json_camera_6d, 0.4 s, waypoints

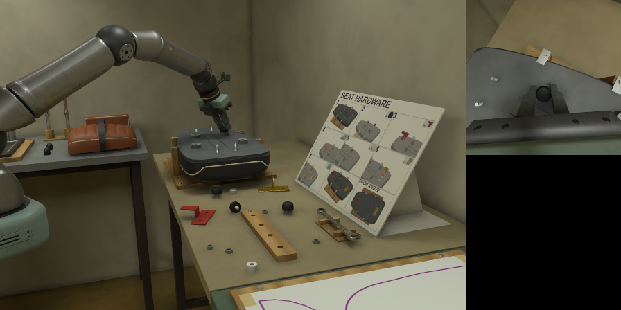R -30 -99 1558, 34 77 54, 75 13 -65, 24. Base. Camera 418, -4 -97 -25
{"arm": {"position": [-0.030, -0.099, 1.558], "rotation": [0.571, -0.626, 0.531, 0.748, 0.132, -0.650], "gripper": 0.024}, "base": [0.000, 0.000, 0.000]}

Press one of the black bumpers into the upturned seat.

{"arm": {"position": [-0.030, -0.099, 1.558], "rotation": [0.572, -0.625, 0.531, 0.748, 0.133, -0.650], "gripper": 0.000}, "base": [0.000, 0.000, 0.000]}
